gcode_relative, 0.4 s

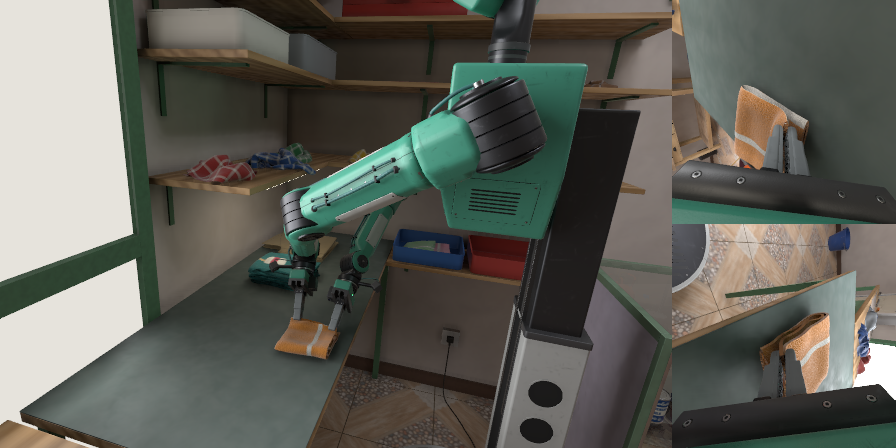R 385 -12 825, 4 79 -61, -2 61 79, 5. L 489 -7 838, -18 65 -73, 3 -74 -67, 4. Base. Camera 125 858 1387, 28 -92 -28, -95 -31 5

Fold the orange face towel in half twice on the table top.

T1 G91 G1 X0.0 Y-4.9 Z-0.1 A0.2 B0.0 C0.0 S4.4
T2 G91 G1 X-0.2 Y-5.8 Z-0.2 A0.0 B0.0 C0.0 S4.1
